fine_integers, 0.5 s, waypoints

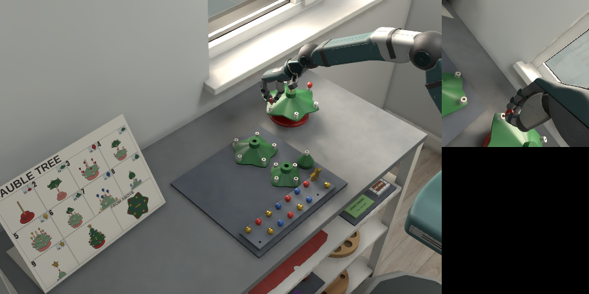R 712 90 119, 2 -3 -100, 99 16 1, 6, tips 15 36 123, 24 56 125, 6 58 126. Camera -146 1190 1195, 52 -52 -68, -71 -71 0
71153,9026,11922,20132,23666,-180,619,1527,3586,12329,2435,5599,12532,580,5810,12585

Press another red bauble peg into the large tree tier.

71263,9142,11923,19988,23489,132,0,1818,5283,11726,2204,4742,12174,541,4589,11946
